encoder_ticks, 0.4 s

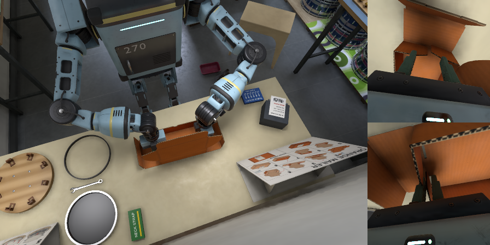R joints 78 26 -96 97 54 -75 80, 461 -94 874, 28 -1 -96, 2 100 0, 14. L joints 81 31 -88 93 75 -83 -29, 460 137 920, 0 -1 -100, 100 -3 0, 55. Torso joints 515. Base. Camera 788 -58 1873, -39 12 -91, 31 95 -1
2934,2346,956,3157,2659,1198,2953,14,2967,2396,1046,3101,2900,1100,1713,55,515,0,0,2048

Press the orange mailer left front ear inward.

2945,2350,966,3163,2681,1185,2943,30,2961,2396,1041,3097,2887,1111,1715,55,515,0,0,2048
